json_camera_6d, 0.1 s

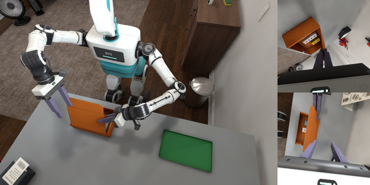R -352 81 688, 12 78 62, -19 63 -75, 65. L -206 154 798, -85 27 45, -28 51 -82, 7. Base. Camera 934, -3 -49 -87
{"right": {"position": [-0.352, 0.081, 0.688], "rotation": [0.974, 0.022, -0.224, -0.188, 0.628, -0.755], "gripper": 0.065}, "left": {"position": [-0.206, 0.154, 0.798], "rotation": [0.448, 0.820, 0.357, -0.277, 0.507, -0.816], "gripper": 0.007}, "base": [0.000, 0.000, 0.000]}

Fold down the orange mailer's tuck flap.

{"right": {"position": [-0.315, 0.088, 0.686], "rotation": [0.988, 0.084, -0.127, -0.152, 0.596, -0.789], "gripper": 0.065}, "left": {"position": [-0.206, 0.154, 0.799], "rotation": [0.449, 0.819, 0.357, -0.281, 0.509, -0.814], "gripper": 0.000}, "base": [0.000, 0.000, 0.000]}
